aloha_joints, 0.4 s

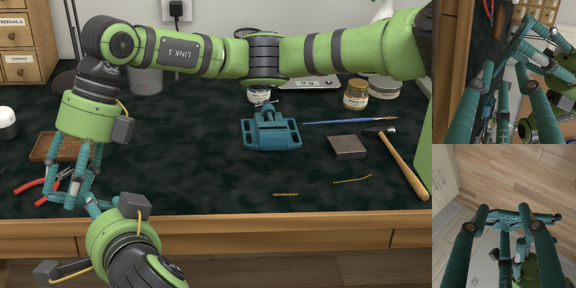R joints 62 37 -46 85 -108 83 77, 608 -162 136, 32 39 -86, -58 -64 -50, 46. L joints 31 3 -33 89 -119 48 85, 556 -138 126, 39 -89 -26, 59 3 81, 34. Torso joints 688. Camera 410 412 601, -3 -83 -56, -100 3 0
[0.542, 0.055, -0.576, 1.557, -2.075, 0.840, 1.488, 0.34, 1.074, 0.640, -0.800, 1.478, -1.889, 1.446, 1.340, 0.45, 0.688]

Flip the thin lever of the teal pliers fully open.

[0.561, 0.015, -0.587, 1.463, -2.037, 0.794, 1.408, 0.34, 1.070, 0.645, -0.796, 1.482, -1.883, 1.443, 1.340, 0.35, 0.688]
